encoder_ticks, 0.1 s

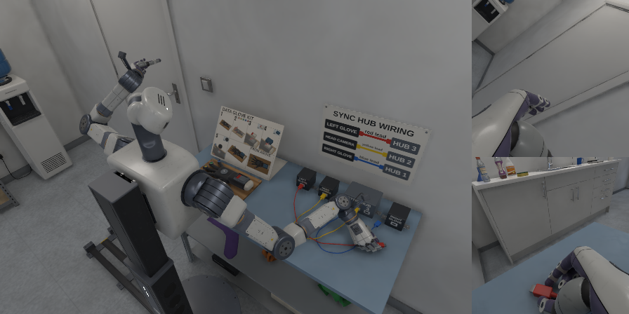R joints 23 24 10 65 -38 -88 141, 506 -651 14, 37 -57 -73, -82 -58 3, 8, tips 16 29 124, 15 60 126, 6 44 74, -10 41 66, -21 39 59. L joints 48 82 2 135 36 -99 152, 443 462 615, 100 1 3, 0 -98 18, 96, tips 15 12 123, 21 -106 124, 4 -106 125, -13 -107 122, -28 -104 102. Torso joints 722. Base. Camera -348 -709 1068, 59 53 -62, 61 -79 -9
2310,2319,2160,2789,1616,1048,3648,8,16,29,124,15,60,126,6,44,74,-10,41,66,-21,39,59,2599,2986,2071,3579,2460,919,3777,96,15,12,123,21,-106,124,4,-106,125,-13,-107,122,-28,-104,102,722,0,0,2048

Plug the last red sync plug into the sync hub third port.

2310,2320,2159,2788,1616,1048,3648,0,15,32,124,16,56,124,6,43,74,-10,40,66,-21,39,60,2604,2986,2067,3579,2459,919,3778,96,15,12,123,21,-106,124,4,-106,125,-13,-107,122,-28,-104,102,722,0,0,2048
